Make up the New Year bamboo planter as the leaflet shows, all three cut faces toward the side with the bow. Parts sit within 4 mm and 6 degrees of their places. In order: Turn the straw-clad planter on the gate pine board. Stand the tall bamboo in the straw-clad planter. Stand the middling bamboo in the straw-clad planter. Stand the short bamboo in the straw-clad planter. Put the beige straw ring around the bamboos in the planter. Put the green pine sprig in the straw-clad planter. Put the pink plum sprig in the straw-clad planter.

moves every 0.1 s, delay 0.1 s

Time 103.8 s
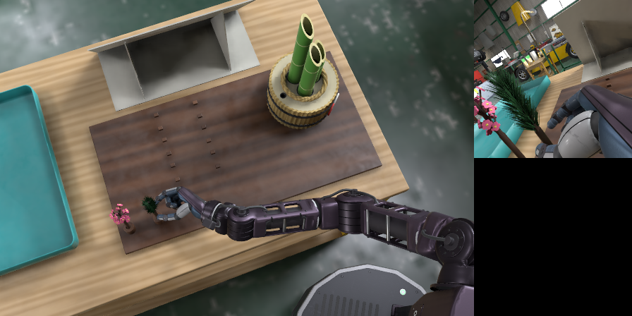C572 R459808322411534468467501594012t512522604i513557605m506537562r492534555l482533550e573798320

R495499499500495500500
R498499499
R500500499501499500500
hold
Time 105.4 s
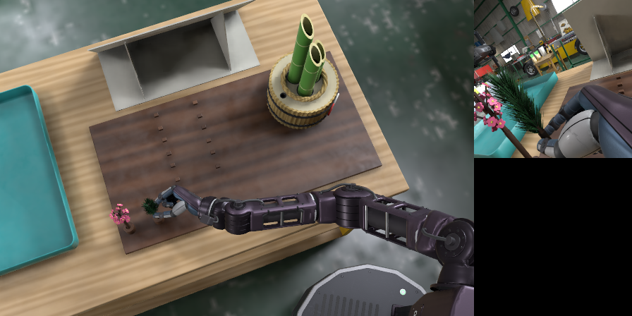C572 R458808322413534465463500593000t513528604i514545606m506537560r492534554l482533548e572797321

Ri502489496m500500497l500500498
Rt501510497r500500498
Rm500500497r500500498l500500498
hold
R500498499m500500497r500500498l500501498
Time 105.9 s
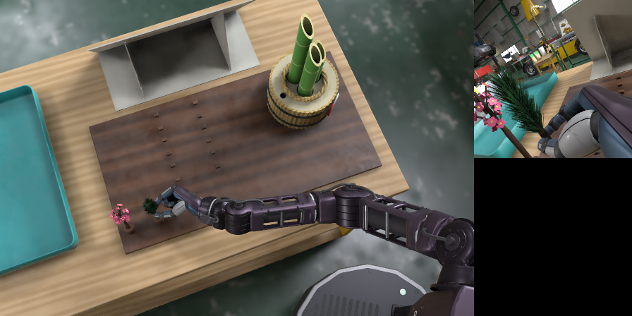C572 R458808322413534465463500593000t513529604i514545606m506537556r492534551l482534546e572797321

R501490498
R501480498m500500498r500500498l500501498
R502472500500500501500
R504469503500501502500
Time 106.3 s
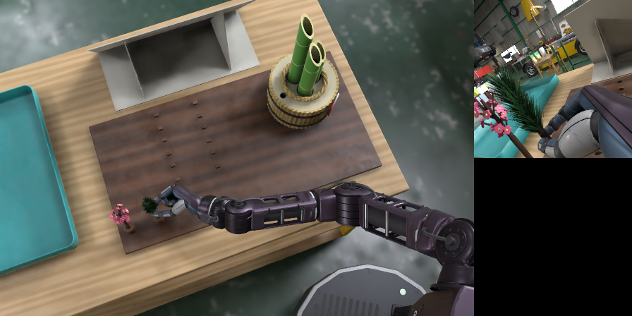C572 R458802322412534465463500593000t513529604i514545606m506537554r492534549l482535544e571795323

R511475511500504507500t501511497m500501499r500501499e510501508
R518483518499507513500
R524490524499509516500
R527491526499511517500
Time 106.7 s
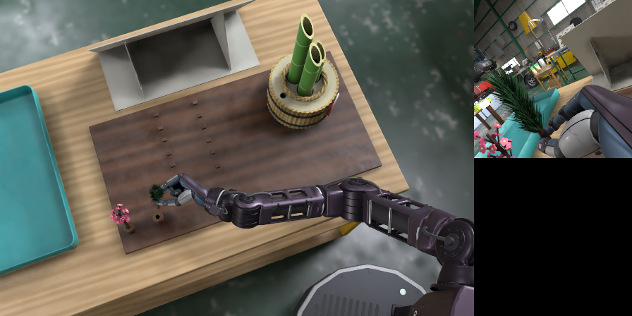C572 R464793329406521473471496596000t513529604i514545606m506538553r492535548l482535543e577798324

R528492528499513517500r500501499
R529493528499515515500e519520473
R531494529500517513500e516517473
R532494529500518511500
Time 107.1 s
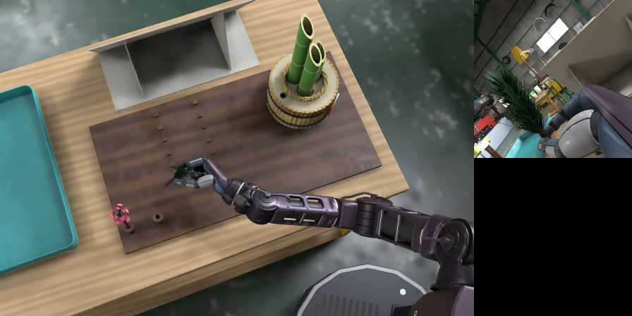C572 R476790341400501491491493599000t512529604i514545606m506538553r492535547l482535543e586806315

R531494528500519509500
R531493527499520508500
R530493526499521506500
R529493524498521504500e500504485
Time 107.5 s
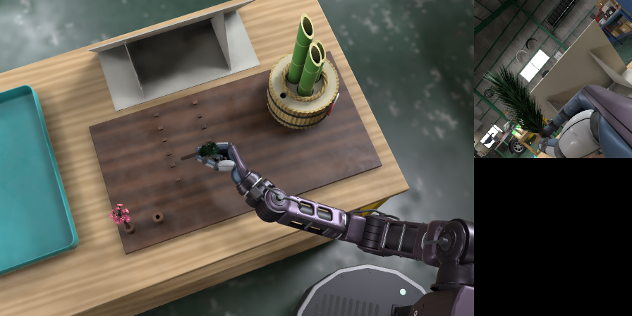C572 R488787353402491517518494598000t512529604i514545606m506538553r492535547l482535543e588810305

R529492524498521502500
R529491524498521501500t503511496r500501499
R528491523497521499500
R528490523496521498500e492498498
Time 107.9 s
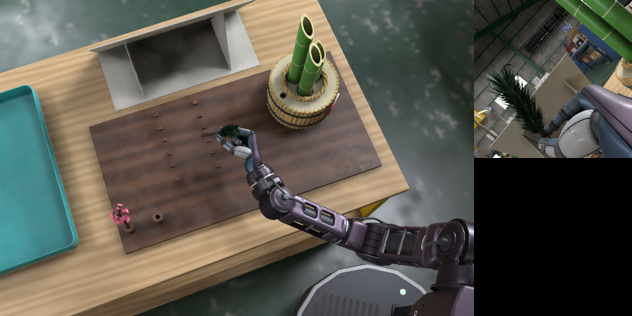C572 R500784364411490544544497590000t513529604i514545606m506538553r492536547l482535543e587810301

R528490523495521497500e495496511
R529489524495520496500e496494519
R529489524493519495500e493494516
R529488524492519494500
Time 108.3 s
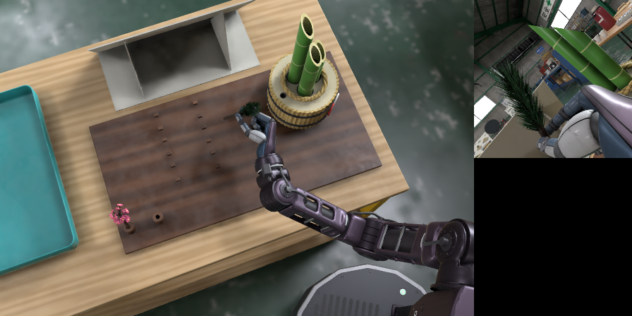C572 R512780374426499567567500574000t514529604i514545606m506538553r492536547l482535543e585809306

R529488524491518493500e482493500
R528489523491517493500e480492499
R529490524490516493500t501510497e476490496
R529490523489516493500e471488494
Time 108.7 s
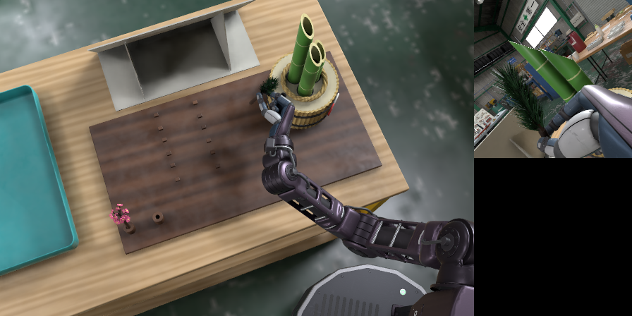C572 R524776385444515581582501557000t514529604i514545606m506538553r492536547l482535543e578806306

R526491520489514493500e470486493
R522492517491512494500e473486496
R517494513493509495500e479487498
R512496509495506496500e485490499
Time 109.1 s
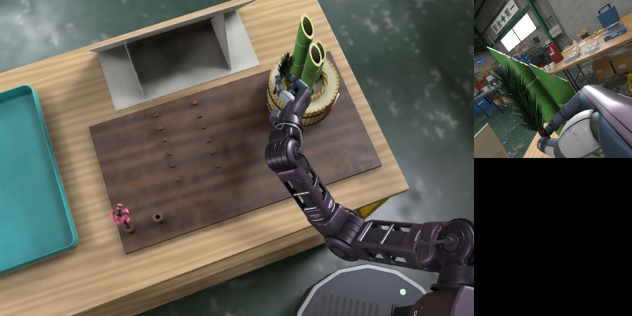C572 R533774393460530586591501542000t514529604i514545606m506538553r492536547l482535543e567801304

R507497505497503498500
hold
hold
hold
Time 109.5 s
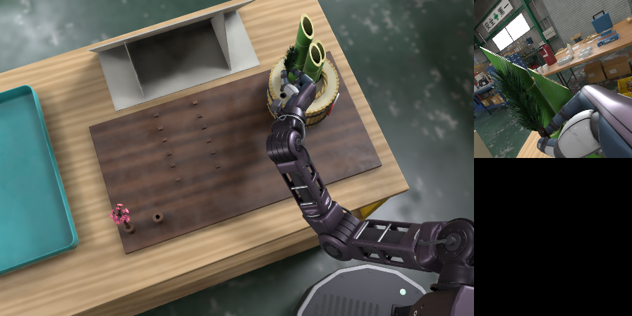C572 R535773394462533587592500540000t514529604i514545606m506538553r492536547l482535543e565799305

hold
R501502499e498500496
R501504499500501499500e497500493
R501504499e497499492
R501504499501500499500e498500494
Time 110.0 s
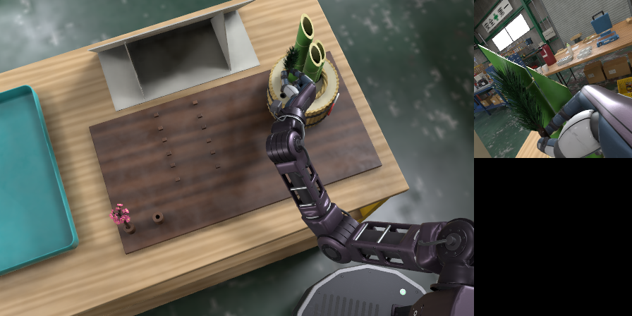C572 R536775394463534587592499539000t514529604i514545606m506538553r492536547l482535543e564799303

R501504499501500499500
R501505499500500499500
R501504499500500499500t500511496i502490496
R501505499500500499500
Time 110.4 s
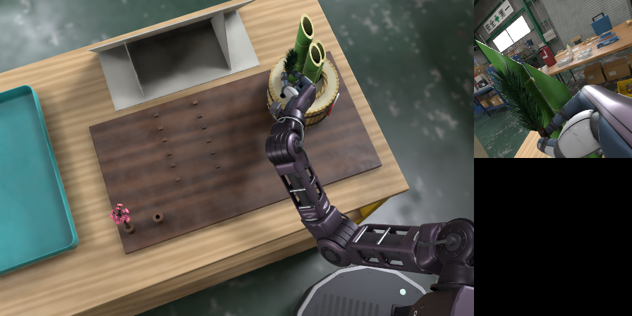C572 R536777394464534587592498539000t513529604i514545606m506538553r492536547l482535543e564799301

R501505498500500499500
R501505499500500499500
R500499499500500500500
R500498500
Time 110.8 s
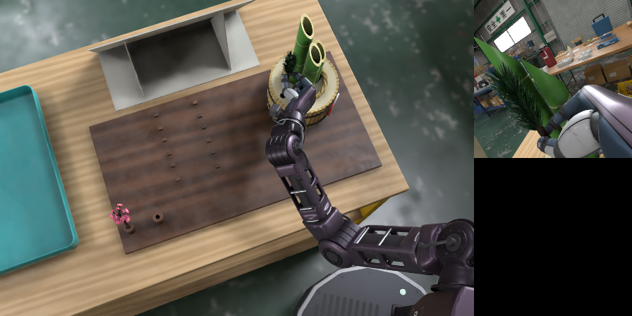C572 R536778394464534587592497539000t514529604i515546606m506538553r492536547l482535543e565800301

R500498500
hold
hold
hold
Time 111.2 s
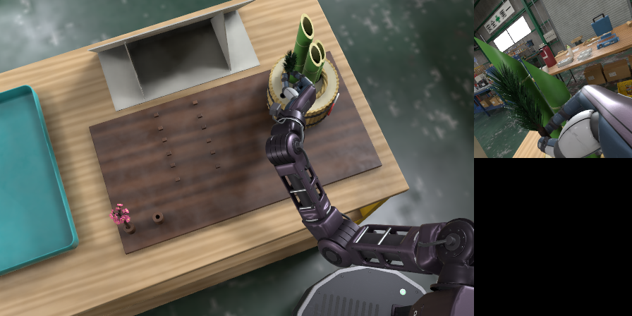C572 R536777394464534587592497539000t514529604i515546606m506538553r492536547l482535543e565800301

R501496499500500499500
R501493499
R500491499
R500492499
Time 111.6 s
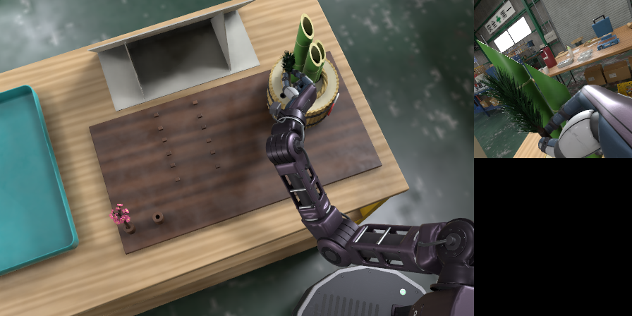C572 R536775394464534587592497539000t513530604i515546606m506538553r492536547l482535543e564799302

R501494499t502509497i501489496
R501496499
hold
hold
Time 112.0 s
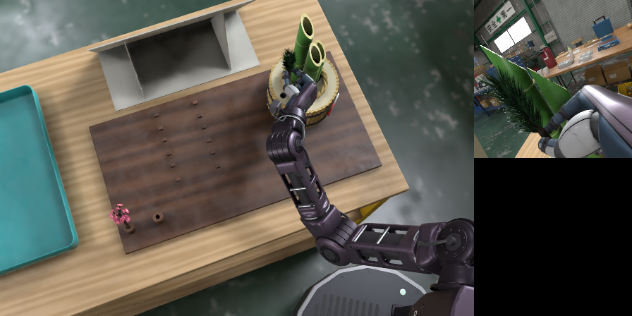C572 R536774394464534587592497539000t513529604i515546606m506538553r492536547l482535543e563799302

hold
R500500499500500501500
R500502499499500502500
R500504499499500503500
R501505499499500503500
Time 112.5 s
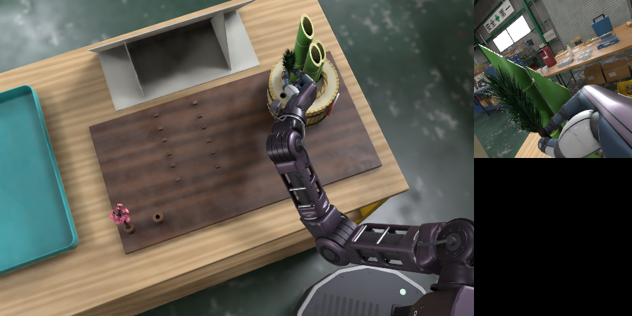C572 R536775394463534587592499539000t513529604i515546606m506538553r492536547l482535543e563799302

R501506499499500503500
R501505500499500503500
R500505500498500503500
R500505500498500503500
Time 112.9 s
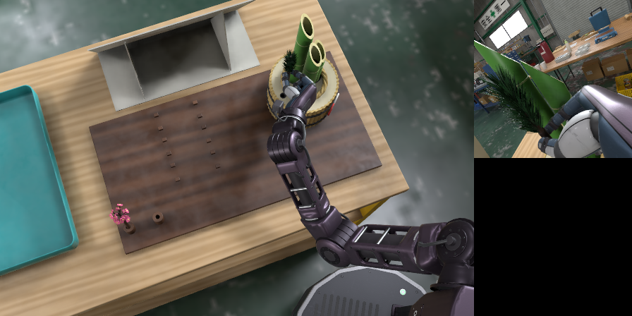C572 R536777395462534586592503539000t513529604i515546606m506538553r492536547l482535543e563799301

R500505499
R500499499500500500500
hold
hold
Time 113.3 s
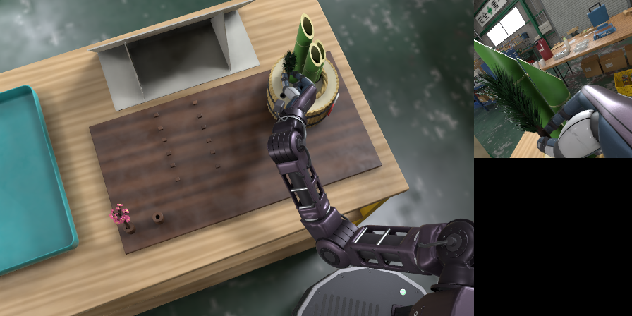C572 R536777395462534586592505539000t514529604i515546606m506538553r492536547l482535543e563799301

hold
hold
Rt502510497
R501499499500500501500
R501497499
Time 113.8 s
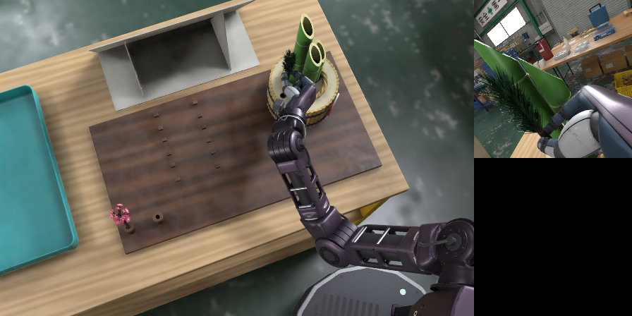C572 R536777395462534586592505539000t514529604i515546606m506538553r492536547l482535543e563799301

R501494499
R500491499
R500491499
R501493499
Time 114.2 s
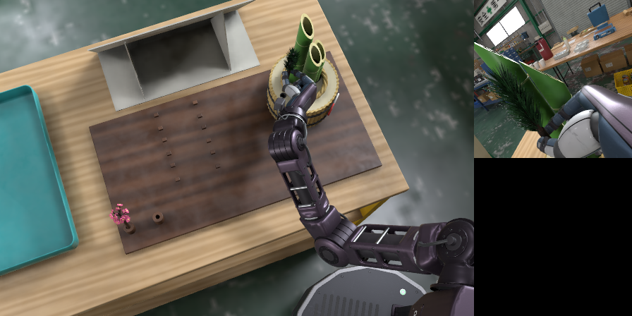C572 R536775395461534586592506539000t514529604i515546606m506538553r492536547l482535543e562798301

R501496499
hold
R500498499
hold
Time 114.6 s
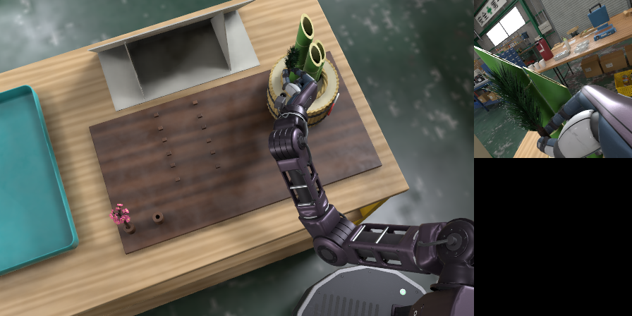C572 R536774395461534586592506539000t514529604i515546606m506538553r492536547l482535543e562797302

hold
hold
R501501499499500500500
R501503499498500500500
R501504499498500500500
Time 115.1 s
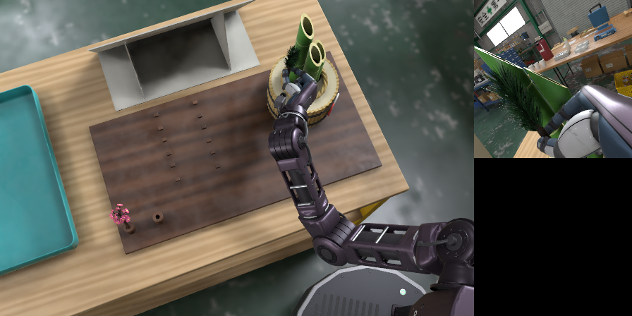C572 R536774395461535585592506539000t514529604i515546606m506538553r492536547l482535543e562797302

R500505499498500500500
R501505500497500500500
R501505500497500500500
R501504500497500500500
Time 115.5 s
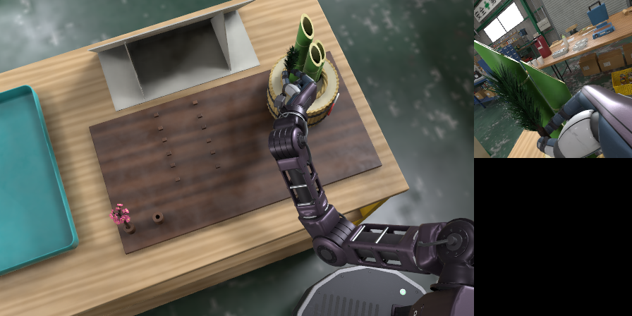C572 R536777395461538584592507539000t514529604i515546606m506538553r492536547l482535543e561797302

R501505500
R501505499498500500500
R501505499
R500505499
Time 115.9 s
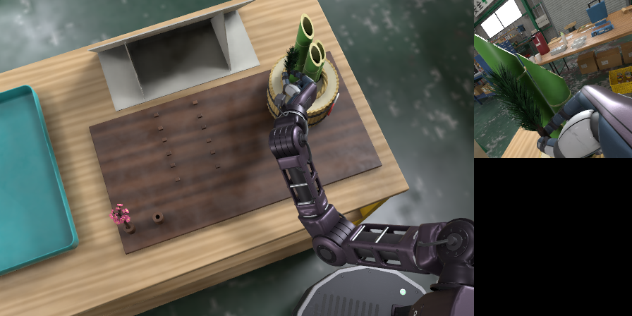C572 R536779395461541583592508539000t514529604i515546606m506538553r492536547l482535543e561797301

R500505499
R500505499
R501505499
R501505499
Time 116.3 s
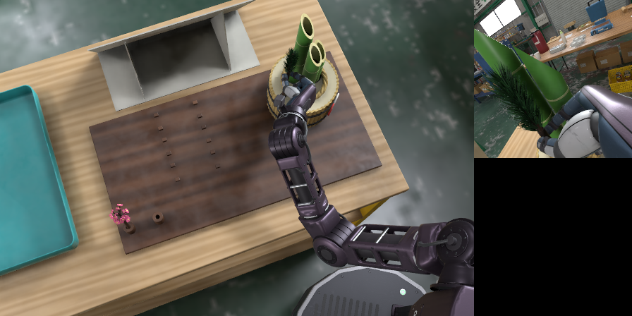C572 R536781395461541583592508539000t514529604i515546606m506538553r492536547l482535543e562798301

hold
hold
hold
R500505499
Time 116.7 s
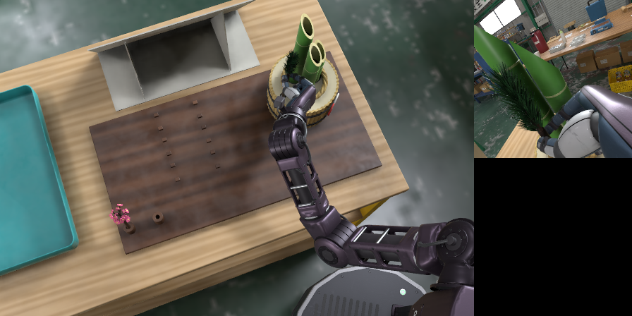C572 R536782395461541583592508539000t514529604i515546606m506538553r492536547l482535543e562798301

R500513499
R500520499
R500524499
R500524498
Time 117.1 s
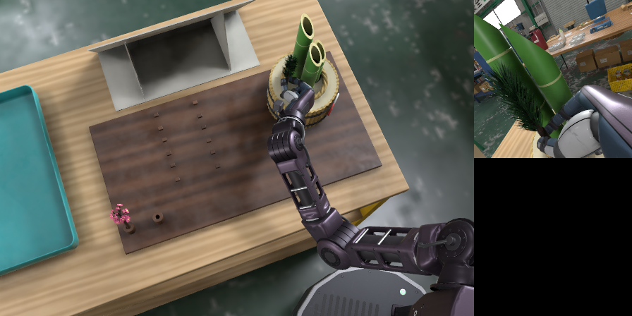C572 R536790395461541583592508539000t514529604i515546606m506538553r492536547l482535543e565800299

R500520498e514509502
R501514499
R501509500t500507498i500492497
R501504500500500500500t500503499i500497499
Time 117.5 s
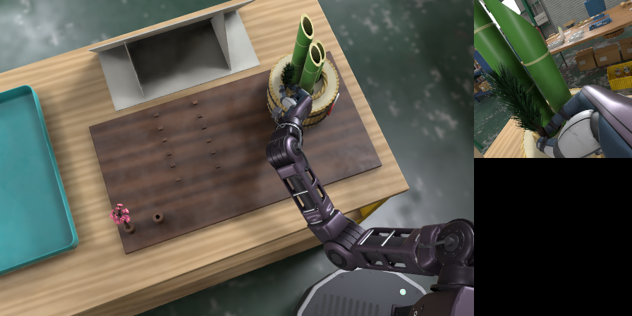C572 R536796395461541583592508539001t515528604i515545606m506538553r492536547l482535543e569803300

Rt500499500i500502500
Rt500498500i500504500
R500500500t500496500i500506500
Rt499492500i499511500m500499504r500499504l500500501
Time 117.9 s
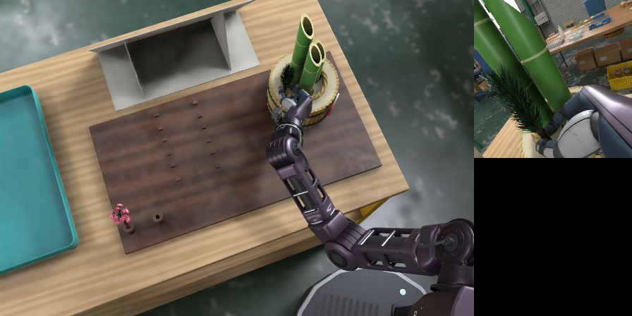C572 R536797395461541583592508539005t514525604i514548605m506538553r492536547l482535543e569803300

Rt499494500i499509500m500498504r500499503l500498505
Rt499499500m500500505r500498506
R501498497i499502500m500500505r500500503l500499502
R505497490t499502500i499500500m500500505r499500503l500500501e508505497
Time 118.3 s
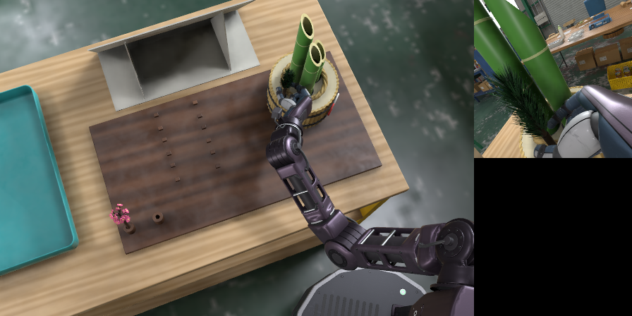C572 R536796395461541583592508539013t513521604i513557605m506537558r492534552l482533548e569803300

R508496481t499500500i499500500r500500502l501500501e516510495
R509495472501499500500r500500502l501499502e523513494
R504495467502496500500e524513491
R489499464503491500500r500500501l500500501e524512490
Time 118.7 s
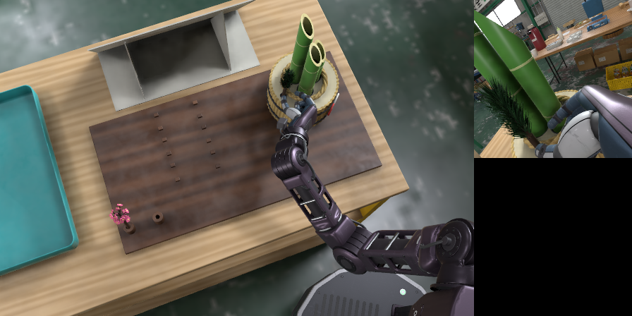C572 R539795386460540583591508541013t513522604i512557605m506536562r492535554l482532549e577807297

R473504462504485501500e522510491
R463507461505482501500r500499501l500501501e519508493
R459507461505481501500l500500501e514506493
R457507461504481500500e509503496
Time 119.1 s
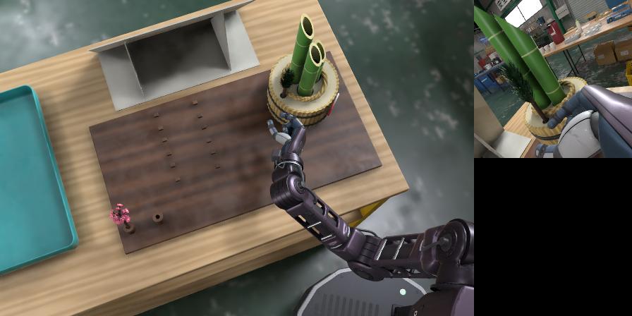C572 R525797370442534574580506560013t512521604i512557605m506536562r492534555l482533550e584811293

R456508462503481500500e504501495
R455508462502481500500e500500496
R455508462502482501500e497499500
R455507463502483501500e495498502
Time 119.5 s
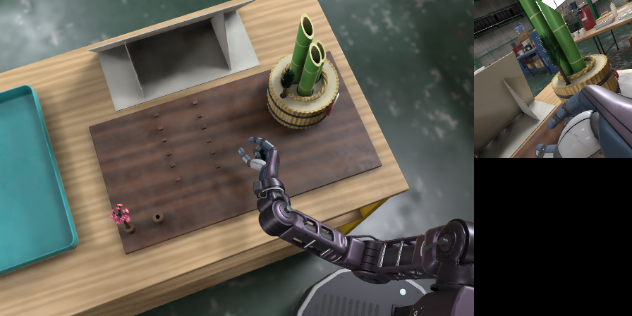C572 R507800355426532559563503578013t512521604i512557605m506536562r492534555l482533550e584811292

R455507463502483501500e492497504
R456507464501483500500e489496502
R456507463501483500500
R455506462501483500500
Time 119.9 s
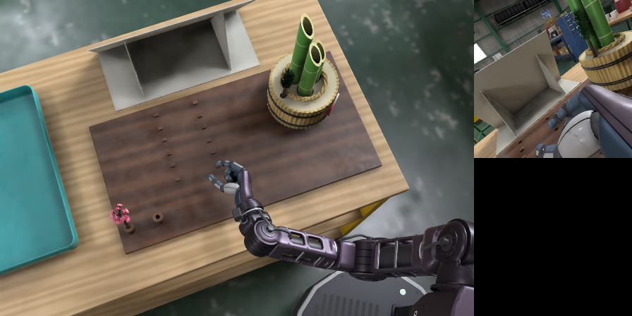C572 R489803340414530541544502590013t512521604i512557605m506536562r492534555l482533550e580809292

R455506462501483500500e482491507
R455506463500484500500e479490510
R455506465500484500500
R456506467500484500500
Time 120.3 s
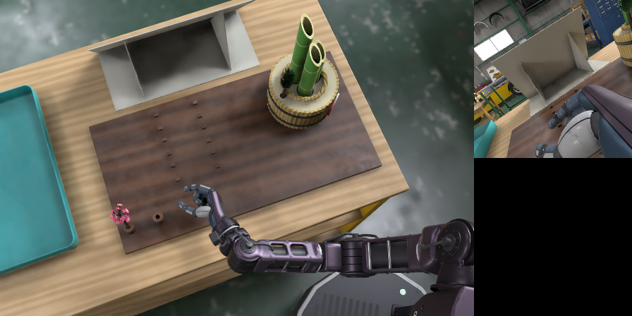C572 R471806326407530522524501597013t512521604i512557605m506536562r492534555l482533550e571805294

R459504469500485500500
R469503476500488499500e480486503
R478502483499492499500e485488508
R489501492500496500500
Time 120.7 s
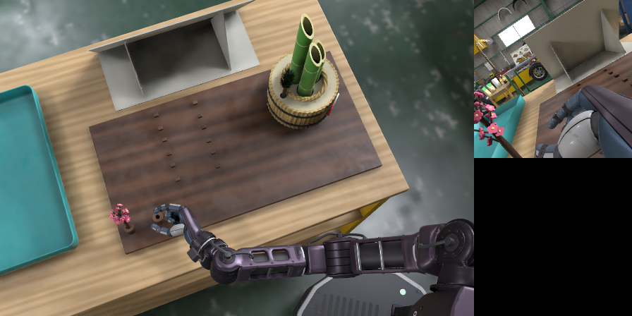C572 R457808315405531507508501600013t512521604i512557605m506536562r492534555l482533550e563800294

R496500497500498500500
hold
hold
hold
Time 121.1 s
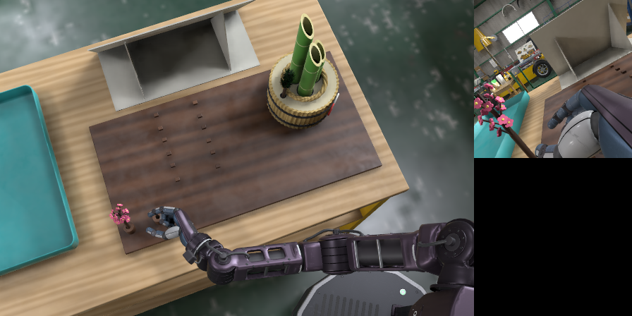C572 R456808315405531505506501600013t512521604i512557605m506536562r492534555l482533550e563799295

R498499501500497500500
R496499502500494500500
R494499505500491500500
R492500507500487499500
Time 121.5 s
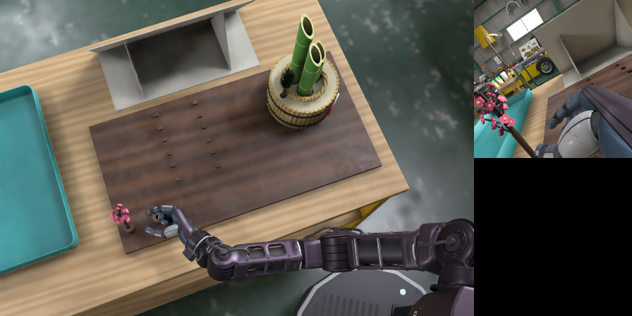C572 R454808315405531498499501600013t512521604i512557605m506536562r492534555l482533550e563799298

R490500508500484499500
R488499508500482499500
R487499506500482500500
R487499503501482500500
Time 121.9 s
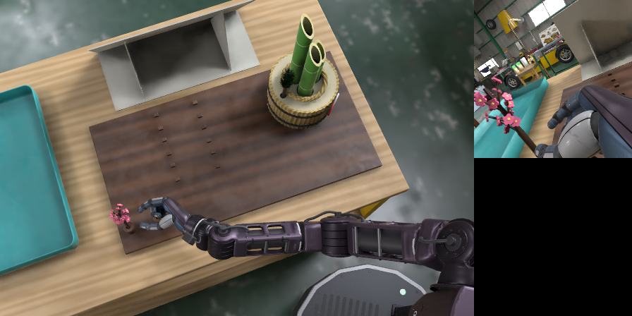C572 R450808318408532477476502597013t512521604i512557605m506536562r492534555l482533550e562796307

R487499502501482500500
R488499501501482500500
R489499500500484500500
R490499498500487500500
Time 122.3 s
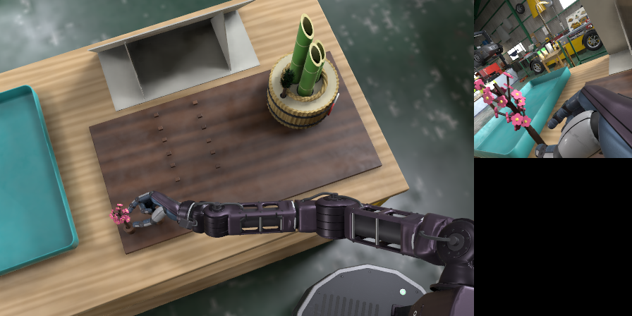C572 R445808318416532456454501589013t512521604i512557605m506536562r492534555l482533550e559790316

R490499496500488500500
R491499496501490500500
R494499498501492500500
R496499498500495500500
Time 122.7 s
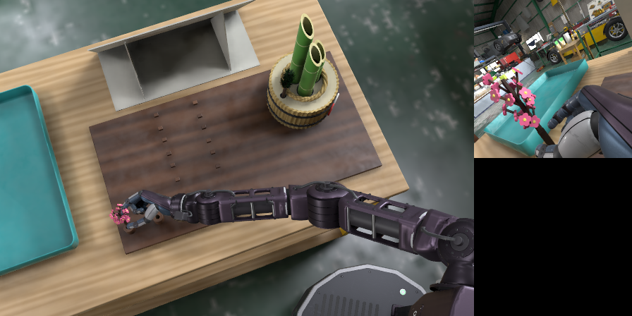C572 R441808317423532444441500581013t512521604i512557605m506536562r492534555l482533550e554782320

hold
hold
hold
Rt500505500i500494500
hold
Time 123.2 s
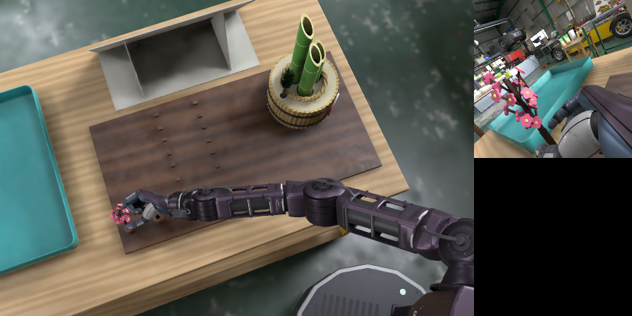C572 R441808316424531443440501580012t512522604i512556606m506536562r492534555l482533550e553780320

Ri501494500
Rt500504500i501494500
Rt500504500i501494500
Rt500504500i501494500
